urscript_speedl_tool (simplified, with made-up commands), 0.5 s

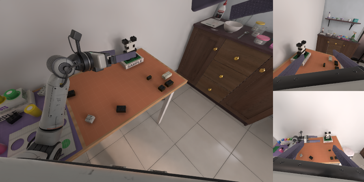R 145 50 220, -56 48 68, 83 24 51, 128. L -68 283 449, 64 28 72, 77 -29 -57, 128. Base. Camera 502, 0 78 62, 100 0 0

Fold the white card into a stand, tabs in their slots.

right: speedl(in_tool([0.000, 0.000, 0.000, 0.00, 0.00, 0.00]), a=5)
right: rq_move(0)
left: speedl(in_tool([0.000, 0.000, 0.000, 0.00, 0.00, 0.00]), a=5)
left: rq_move(0)
set_base([0.000, 0.000, 0.636])
